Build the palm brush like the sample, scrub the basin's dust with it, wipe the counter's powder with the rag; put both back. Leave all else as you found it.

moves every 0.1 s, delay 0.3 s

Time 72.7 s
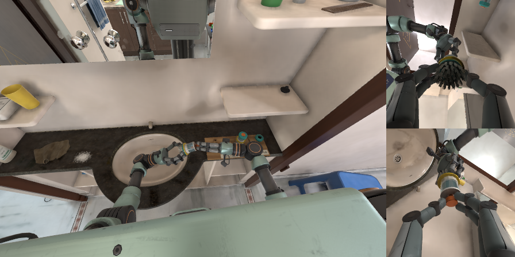C554 R508640327402509519482417448016t500483645i512515646m488517646e577627238 L487648326592462511496517598039t500528645i512472646m488472646e439627252

Rt500492500i500509500m500508500
Rt500492500i500509500
Rt500494500m500505500
hold
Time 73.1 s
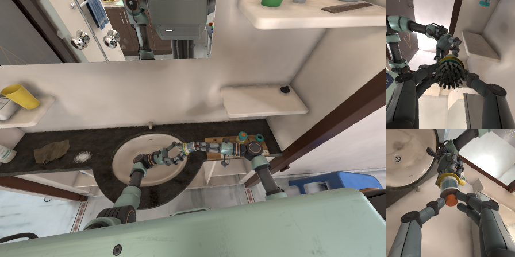C554 R508640327402509519482417448023t500480645i512519646m488520646e577627238 L487648326592462511496517598039t500528645i512472646m488472646e439627252

hold
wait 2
R502498500
R506496500
R510494499
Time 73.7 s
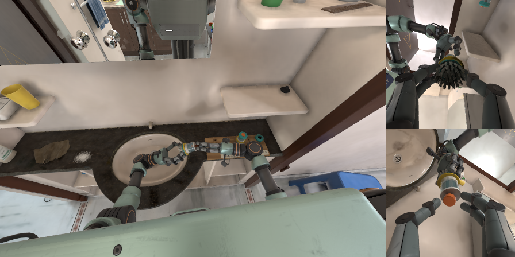C554 R508640327402509519482417448037t500472645i512527646m488527647e577627238 L487648326592462511496517598039t500528645i512472646m488472646e439627252

R511491498
R507488496
R501485492
R496485490
